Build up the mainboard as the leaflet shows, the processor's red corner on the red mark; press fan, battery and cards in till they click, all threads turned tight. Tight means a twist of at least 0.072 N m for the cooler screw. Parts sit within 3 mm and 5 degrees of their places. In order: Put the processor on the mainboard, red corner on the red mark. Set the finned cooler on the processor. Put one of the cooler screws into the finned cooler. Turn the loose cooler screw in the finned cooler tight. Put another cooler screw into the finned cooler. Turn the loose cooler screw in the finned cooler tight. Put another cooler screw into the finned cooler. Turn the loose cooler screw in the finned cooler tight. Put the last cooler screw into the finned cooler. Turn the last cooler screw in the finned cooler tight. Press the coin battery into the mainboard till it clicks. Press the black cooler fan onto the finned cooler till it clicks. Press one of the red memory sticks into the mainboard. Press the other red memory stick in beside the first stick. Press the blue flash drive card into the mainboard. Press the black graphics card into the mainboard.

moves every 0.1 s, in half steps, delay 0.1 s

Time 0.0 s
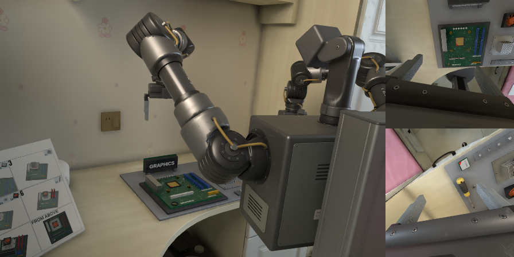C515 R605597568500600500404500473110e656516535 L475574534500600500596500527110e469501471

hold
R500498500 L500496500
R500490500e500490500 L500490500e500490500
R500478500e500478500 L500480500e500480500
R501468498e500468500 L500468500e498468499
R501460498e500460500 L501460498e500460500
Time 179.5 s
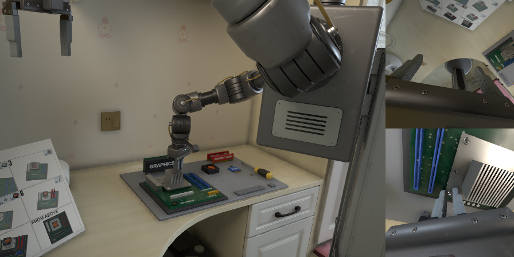C515 R491637554499600501460500408014e546546566 L421514415500600500542500591110e465441370

R502502501500370500500
R503502500500372500500
R502502501500374500500
R502502501500374500500
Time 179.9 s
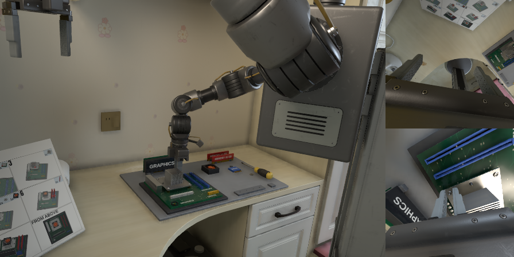C515 R491637554499600500545501410014e543540567 L421514415500600500542500591110e465441370

R500502503502374501500e486472505
R502502501502374501500
R500502503500372500500
R500502503500374500500
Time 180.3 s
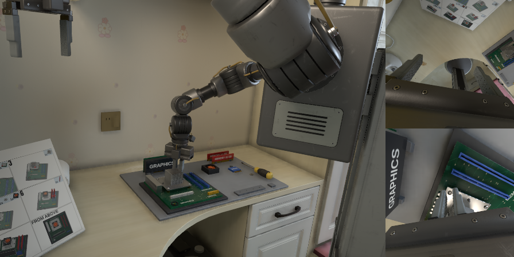C515 R491637554499600500599501485014e540534568 L422514415500600500542500591110e466442370

R500502503500374500500
R500502503500372500500
R499502502500372500500e479470494
R497502500499374502500
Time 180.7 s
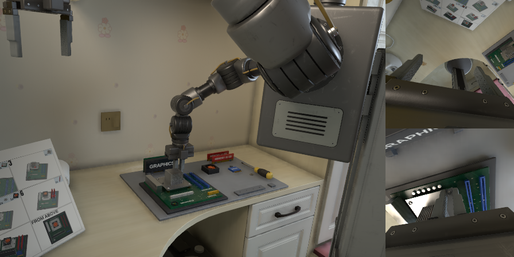C515 R492637554500600500576500565014e537529568 L422514415500600500542500591110e465441370

R497502500499372502500
R499502502500372500500e488484496
R497502500500372500500e491494496
R498502499500372500500e497498498
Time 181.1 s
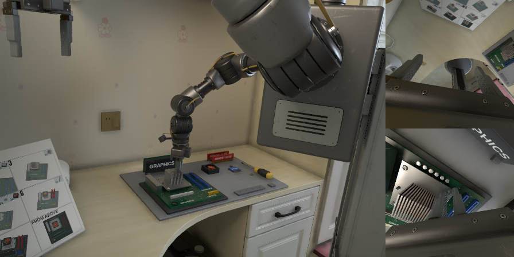C515 R491637554500600500500500600014e534525567 L422514415500600500542500591110e465441370

R498502499500374500500e497500498
R500502500500372500500e498504499
R499504502500372500500e501504498
R498502499500374500500
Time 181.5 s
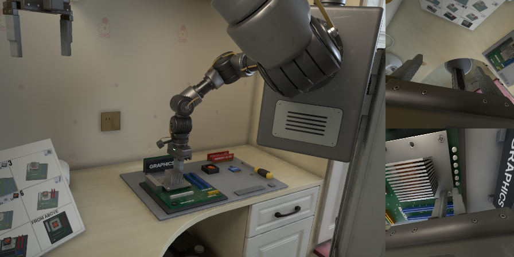C515 R491637554500600500424500565014e534525567 L422514415500600500542500591110e466441370

R500502497500372500500e489488494
R500502497500398500486
R501502498500444500500
R502502501500482500500
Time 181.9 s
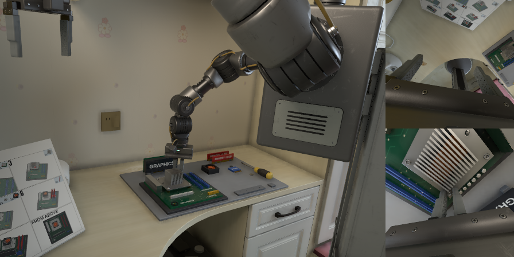C515 R491637554500600500400500500014e532523566 L422514415500600500542500591110e465441370

hold
hold
hold
hold
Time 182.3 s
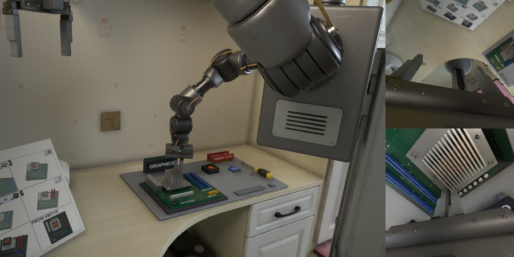C515 R491637554500600500400500492008e532523566 L422514415500600500542500591110e465441370

R500502500500550500500
R500502500500596500500
R500502500498626499500
R500502500498624499500
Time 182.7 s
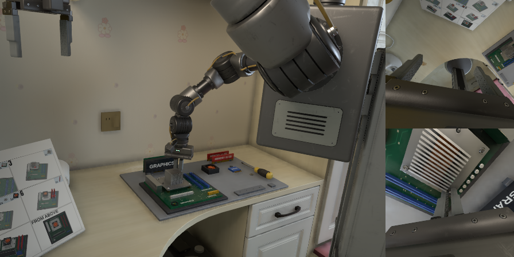C515 R491637554500600500408500540008e535526567 L421514415500600500542500591110e465441370

R500502500500600500500
R500502500500570500500
R500502500500552500500
R500502500500546500500
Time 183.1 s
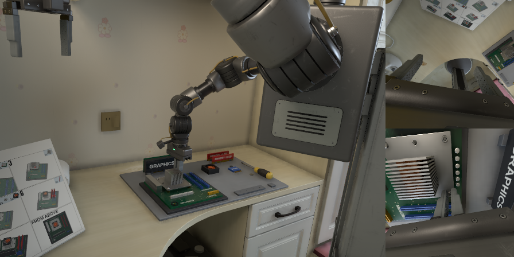C515 R491637554500600500438500579008e537529567 L422514415500600500542500591110e465441370

R500502500500544500500
R500502500500550500500
R500502500500576500500
R500502500499606502500
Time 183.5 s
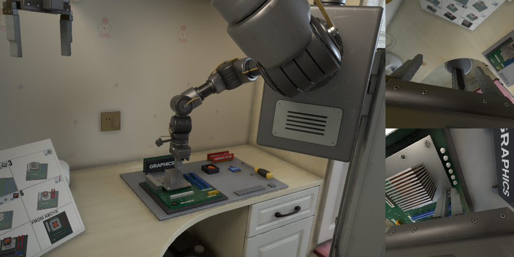C515 R491637554500600500466500594008e538531568 L422514415500600500542500591110e465441370

R500502500499626502500
R500502500499626502500
R500502500499598502500
R500502500499570502500e504508501
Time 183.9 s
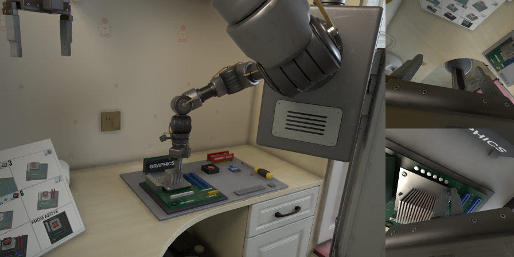C515 R491637554500600500548500588008e542537568 L421514415500600500542500591110e465441370

R500502500499550502500
R500502500500544500500
R500502500500544500500
R500502500500550500500
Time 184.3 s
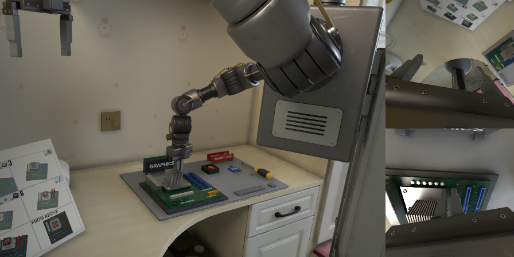C515 R491637554499600500570501572008e542537568 L422514415500600500542500591110e465441370

R500502500500576500500
R500502500499606502500
R500502500499624502500
R500502500499624502500
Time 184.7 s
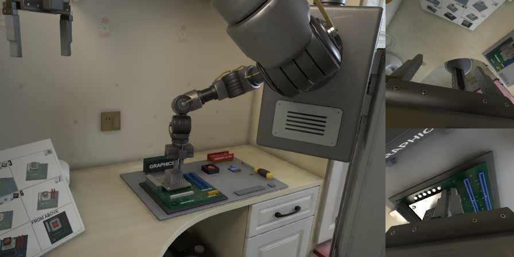C515 R491637554499600500597501525008e544540568 L421514415500600500542500591110e466441370

R500502500500598500500
R500502500500570500500
R500502500500550500500
R500502500500544500500
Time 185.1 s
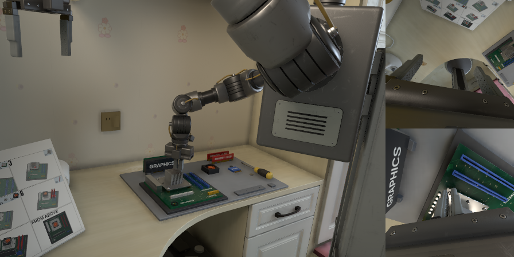C515 R491637554500600500593500462008e545545566 L422514415500600500542500591110e466441370

R500502500502544501500
R500502500502544501500
R500502500502544501500
R500502500500546503500
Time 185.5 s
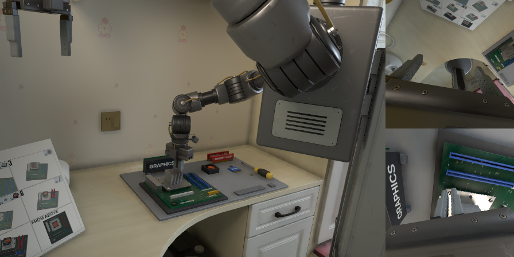C515 R491637554500600500579500438008e546546566 L422514415500600500542500591110e466441370

R500502500502546501500
R500502500500544500500
R500500500500486500500
hold
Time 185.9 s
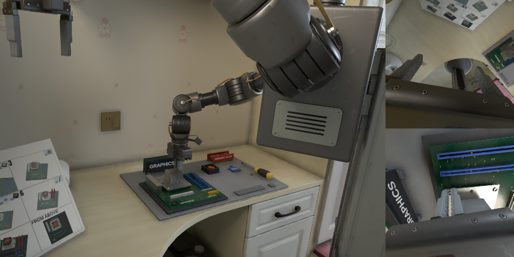C515 R491637554500600500562500421008e547548565 L422514415500600500542500591110e466441370

hold
hold
R500500500500500500500
R500500500500522500500
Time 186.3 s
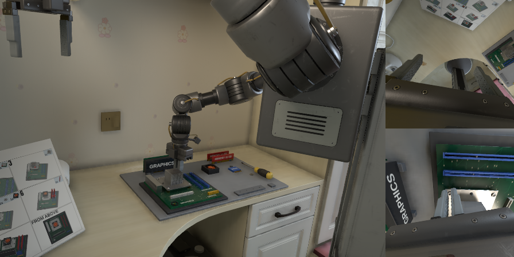C515 R491637554500600500573500432008e546547566 L421514415500600500542500591110e466441370

R500500500500564500500e502498501
R500500500500598500500
R500500500500610500500e499496502
R500500500500614500500
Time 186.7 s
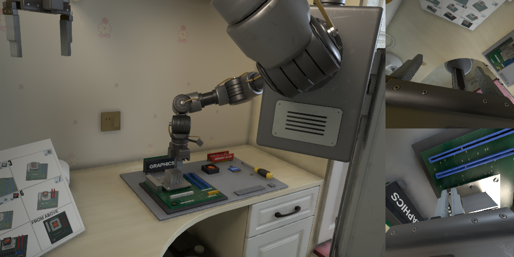C515 R491637554500600500536500407008e546547566 L421514415500600500542500591110e466441370

R500500500500614500500e497496500
R500500500500590500500
R500500500500550500500
hold
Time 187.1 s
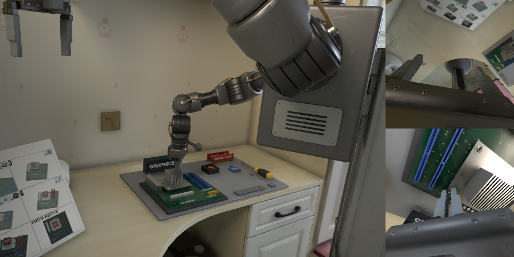C515 R491637554500600500469500405008e546547565 L422514415500600500542500591110e465441370

hold
hold
R500500500500532500500e497496500
R500502500500566500500e496494502
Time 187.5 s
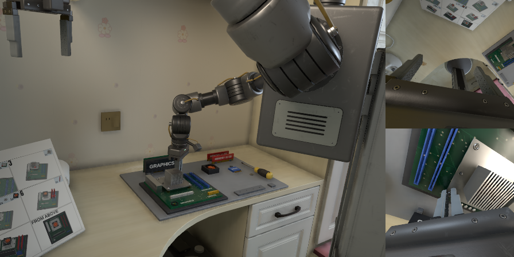C515 R491637554500600500467500406008e546547565 L422514415500600500542500591110e465441370

R500502500500586500500
R500502500500586500500
R500502500501586498500
R500502500501582498500
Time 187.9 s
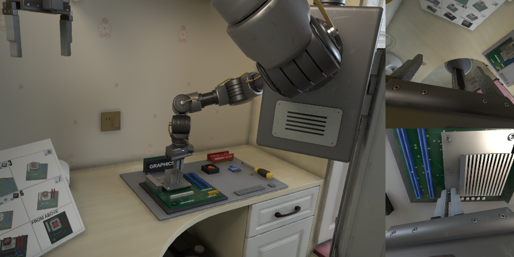C515 R491637554500600500423500437008e546548565 L421514415500600500542500591110e466442370

R500502500500556500500
hold
hold
hold
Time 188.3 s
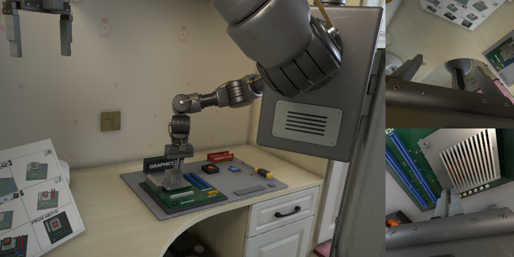C515 R491637554500600500407500464008e547550564 L422514415500600500542500591110e466441370

R500502500500500500510
R500502500500500500506
hold
hold
R500498500500474500500
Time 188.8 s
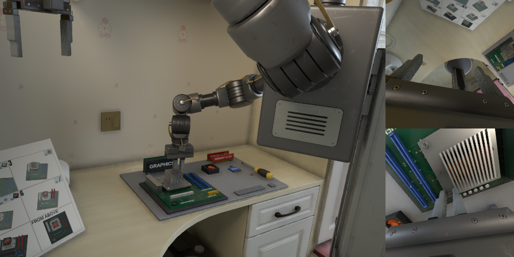C515 R491637554500600500406500465014e547550564 L422514415500600500542500591110e466442370

R500490500500426500500e494478511
R500480500500388500500e490454520
R500474500500372500500e489448522
R500472500500372500500e491454518
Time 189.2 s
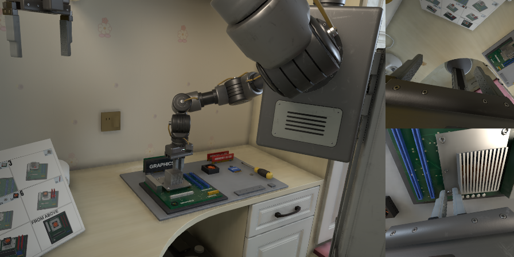C515 R491635554500600500437500423014e545543567 L421514415500600500542500591110e466441370

R501472498500372500500e494462515
R502470501500372500500e492462514
R502472501500372500500
R514474505500398500522
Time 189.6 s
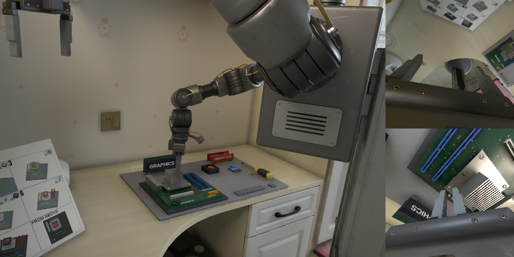C515 R491630554500600501507501400014e544537569 L421514415500600500542500591110e466441370

R540480513500446500500
R574490528500486500500
R602504537500506500500
R619514545500510500500
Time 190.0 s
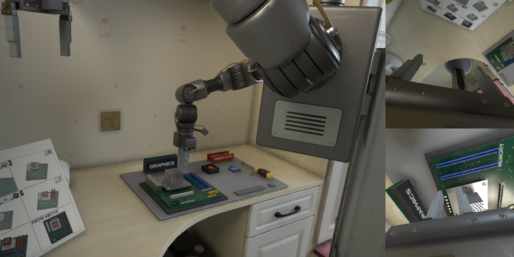C515 R500626558499600501550501413036e556533577 L421514415500600500542500591110e466442370

R623520546498512499500
R621520546498512499500
R623522546500512500500
R623522543500512500500e610478520
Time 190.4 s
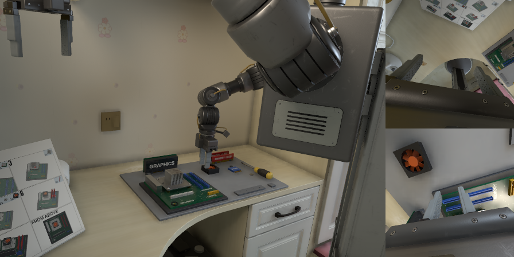C515 R524630567500600500543500410036e578532584 L422514416500600500542500591110e466442370

R625522544500512500500
R625520547500512500500
R622520544500512500500
R619520545498512499500
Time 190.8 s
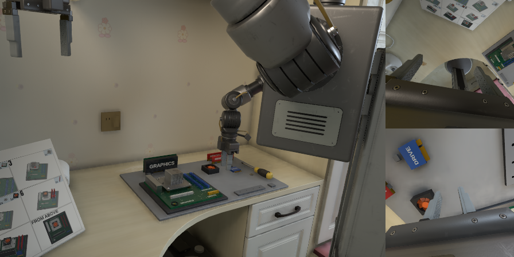C515 R546634575500600500537501407036e594528586 L422514415500600500542500591110e465441370

R617520544498510499500
R602516537500506500500
R583514530500504500500
R551508519500504500500
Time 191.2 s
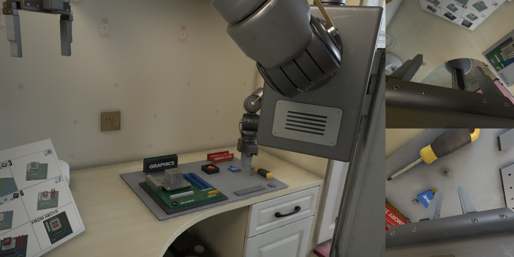C515 R568638583500600500530500405036e610523585 L422514415500600500542500591110e465441370

R524504511
R506500502
hold
hold
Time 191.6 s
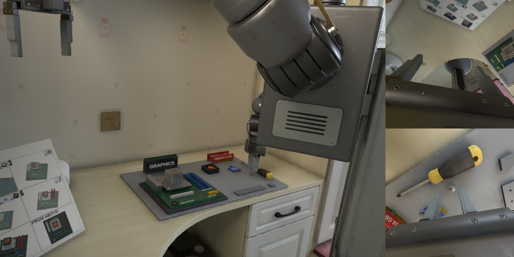C515 R575639586500600500529500404036e614521585 L421514415500600500542500591110e465441370

hold
R498516499
R500532497
R500534497
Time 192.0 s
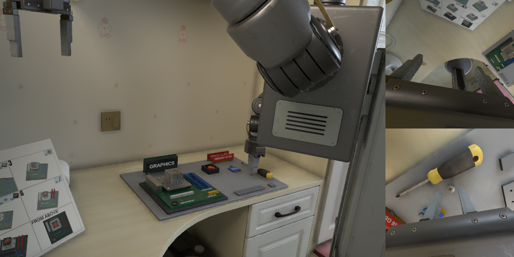C515 R575642586500600500529500404036e613523584 L422514415500600500542500591110e465441370

R501524498
R498512499
hold
hold
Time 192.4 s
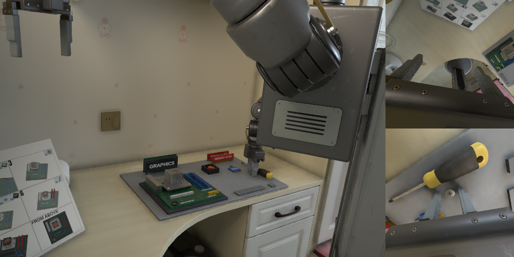C515 R575645585500600500529500404036e611525584 L422514415500600500542500591110e465441370

R500500500500500500480
hold
hold
hold
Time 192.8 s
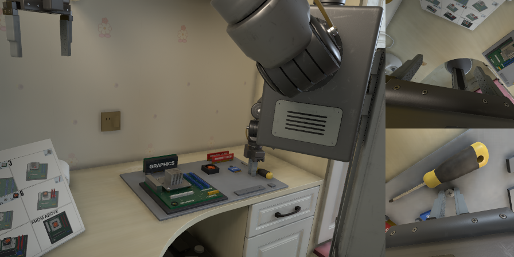C515 R575645585500600500529500404019e612525584 L421514415500600500542500591110e465441370

hold
R500500500500500500496
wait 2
R485480484500494500500
R465462464500490500500
R437458437500482500500
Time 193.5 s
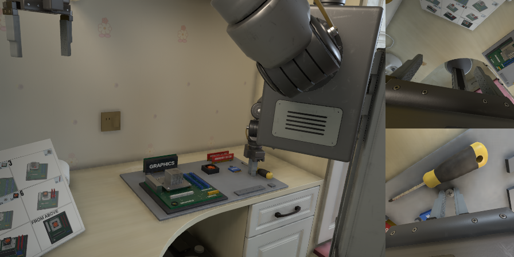C515 R574644585500600500530500405019e612525584 L422514415500600500542500591110e465441370

R417472417500474500500e447514507
R404484405500466500500e424532505
R402488404500462500500e410540500
R403492402500460500500e402544494
